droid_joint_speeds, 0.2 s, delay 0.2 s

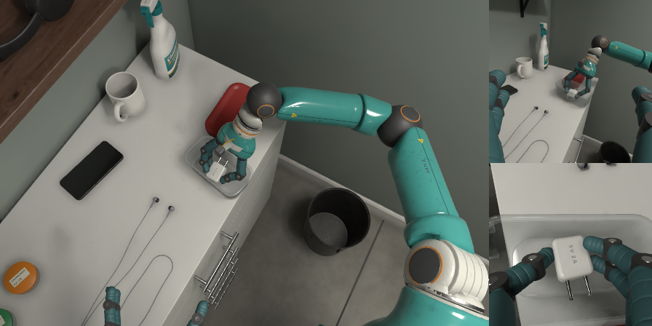R joints 57 73 -21 98 -83 76 -141, 547 -277 36, 22 49 -84, 97 -20 14, 30, tips 0 -24 145, 12 21 145, -12 25 146. L joints 53 39 0 131 -99 58 -92, 460 36 251, 36 -93 -7, -93 -36 7, 126, tips 0 75 145, 12 -74 147, -12 -74 147. Torso joints 412. Camera 319 23 962, 18 -35 -92, -87 -49 2

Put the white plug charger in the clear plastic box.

[0.00, 0.00, 0.00, 0.00, 0.00, 0.00, 0.00, 0.89, 0.000, 0.008, -0.004, 0.000, -0.009, -0.002, 0.000, -0.005, 0.000, 0.00, 0.00, 0.00, 0.00, 0.00, 0.00, 0.00, 0.00, 0.000, 0.000, 0.000, 0.000, 0.000, 0.000, 0.000, 0.000, 0.000, 0.000]
